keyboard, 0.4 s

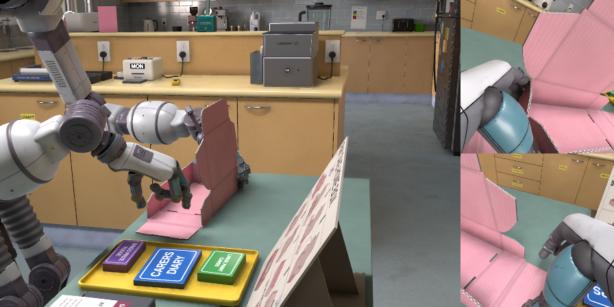R -155 408 1122, 7 91 41, 99 -1 -15, 53, tips 19 9 154, 20 110 155, 8 54 93. L -54 455 1436, -27 54 -80, -95 1 32, 119, tips 21 18 148, 30 -136 147, 6 -135 153. Base. Camera 1269, 0 26 97, 100 2 0

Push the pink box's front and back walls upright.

R> d9 r13 w4 k3 q12 l4 thumb 0 2 0 index 1 -1 0 L> d23 f6 w33 x1
